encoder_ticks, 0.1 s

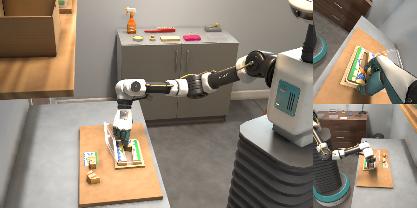R joints 17 52 83 79 -85 -61, 437 -473 63, -3 -7 -100, 55 83 -7, 36, tips 15 12 125, 15 82 126, 6 44 72, -10 42 62, -22 39 58. Torso joints 395. Base. Camera 1057 676 952, -49 -73 -48, -84 54 4
2241,2644,2994,2951,1081,1357,36,15,12,125,15,82,126,6,44,72,-10,42,62,-22,39,58,395,0,0,2048

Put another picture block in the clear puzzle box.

2241,2644,2994,2951,1081,1357,35,15,13,125,15,82,126,6,43,74,-10,42,64,-21,39,59,395,0,0,2048
